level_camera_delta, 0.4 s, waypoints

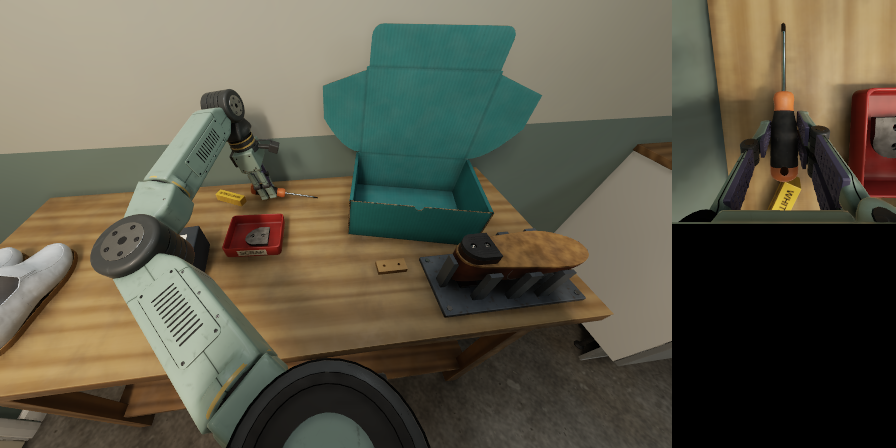R -203 452 583, 21 98 5, 5 4 -100, 32. Base. Head -4 46. Camera 499, 0 72 69, 100 0 0

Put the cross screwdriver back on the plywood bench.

R495526502495500508497 B500500500 E499499
